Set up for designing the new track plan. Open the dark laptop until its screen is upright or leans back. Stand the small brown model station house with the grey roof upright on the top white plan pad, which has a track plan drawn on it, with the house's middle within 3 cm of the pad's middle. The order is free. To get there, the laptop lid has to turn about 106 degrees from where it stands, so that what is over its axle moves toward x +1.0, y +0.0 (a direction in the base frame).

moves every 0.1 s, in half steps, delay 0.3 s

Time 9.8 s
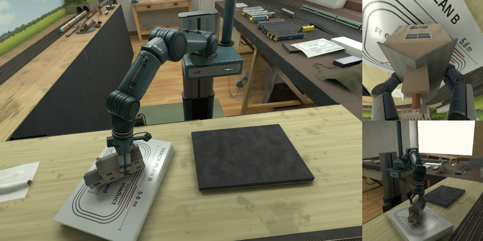C543 R442623333472595487542500409057t500462622i510533623m490533623e488549386

hold
R503498505
R505498504
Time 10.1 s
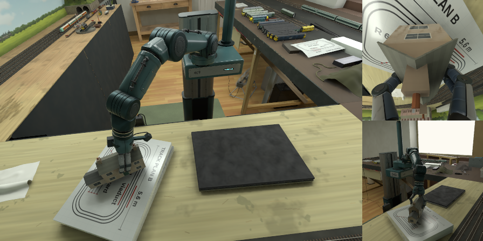C543 R442623333472595487542500409057t500462622i510533623m490533623e488549386

hold
hold
hold
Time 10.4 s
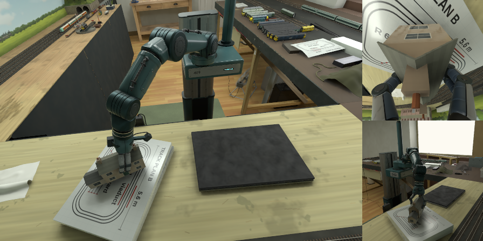C543 R443623334472595487542500409057t500462622i510533623m490533623e488548386

R499510503
R500522504
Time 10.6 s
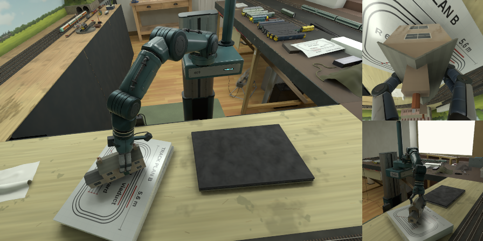C543 R443623334472595487542500409057t500462622i510533623m490533623e488548386

R502524503
R501522502
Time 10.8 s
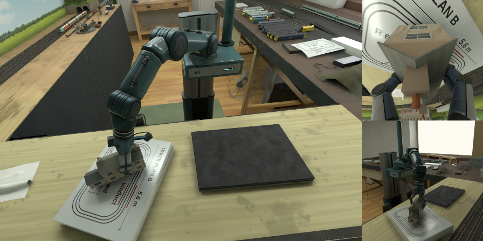C543 R443624334472595487542500409057t500462622i510533623m490533623e488549386

R501516502
R499510503
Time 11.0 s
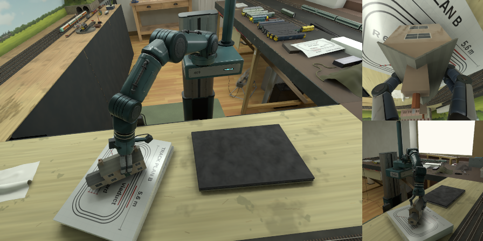C543 R443627334472595487542500409057t500462622i510533623m490533623e488550386

R500506504
hold
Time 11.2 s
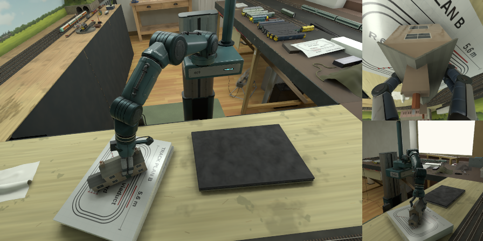C543 R443629333472595487542500409057t500462622i510533623m490533623e488552385

hold
R501500502
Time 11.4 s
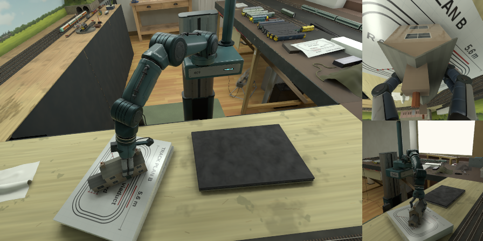C543 R443630334472595487542500409057t500462622i510533623m490533623e488552385

Rt500517498i500487498m500487498
Rt500511501i500492501m500492501
Rt500498503i500506503m500506503
Rt500483502i500521502m500521502
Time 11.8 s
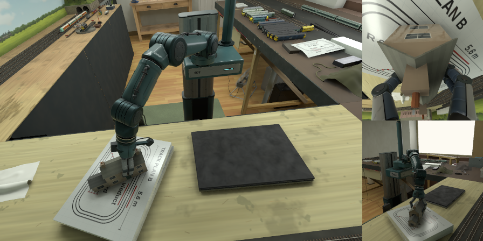C543 R443630334472595487542500409057t500462622i510533623m490533623e488552385

Rt500478500i500526500m500526500
Rt500480498i500519498m500519498
Rt500489497i500512497m500512497
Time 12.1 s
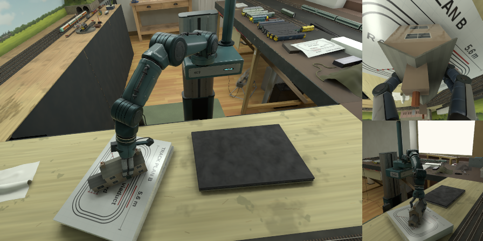C543 R443630334472595487542500409059t500461624i510535624m490535624e488552385

Rt500495498
hold
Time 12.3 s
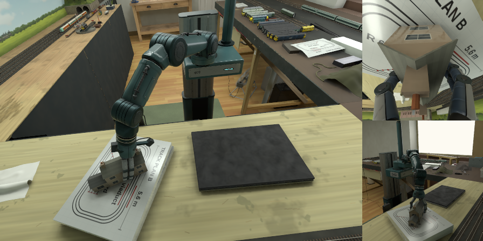C543 R443630333472595487542500409096t500444625i510555626m490555626e488552385

hold
hold
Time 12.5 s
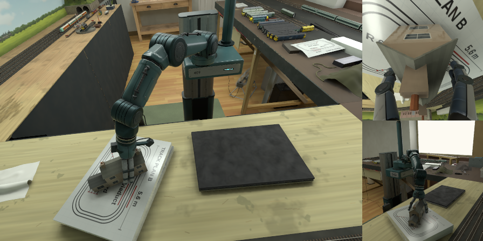C543 R443630334472595487542500409106t500438623i510560624m490560624e488552385

Re490494499
Rt500502500i500498500m500498500
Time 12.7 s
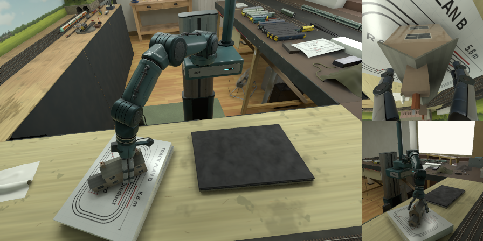C543 R443630334472595487542500409106t500437622i510562623m490562623e488552385

R500486504t500511500i500490500m500490500
R503468505t500512500i500488500m500488500
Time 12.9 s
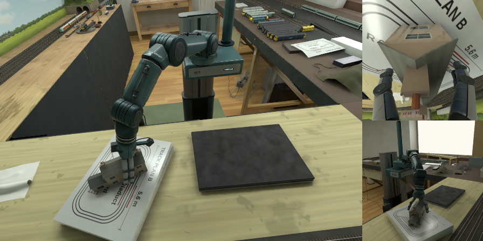C543 R443630334472595487542500409106t500436622i510563623m490562623e488552385

R506442506t500511500i500489500m500489500
R509416506t500508500i500489500m500489500
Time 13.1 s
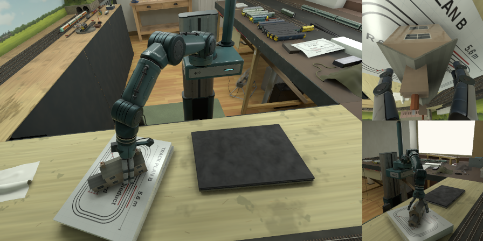C543 R443630334472595487542500409106t500438622i510561623m490561623e487550385

R529416517495502496500t500506500i500489496m500489496
R554432531491504494500t500505500i500489493m500489493
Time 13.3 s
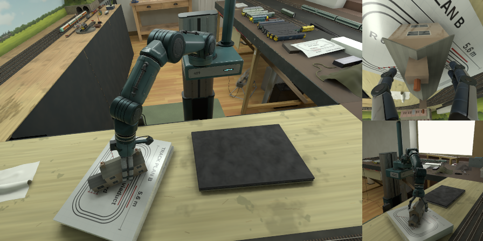C543 R443627334472595487542500409094t500445622i510554624m490554624e487549386

R575464543489506490500t500506497i500487486m500487486e545424543
R589500551486506488500t500507495i500489489m500489489
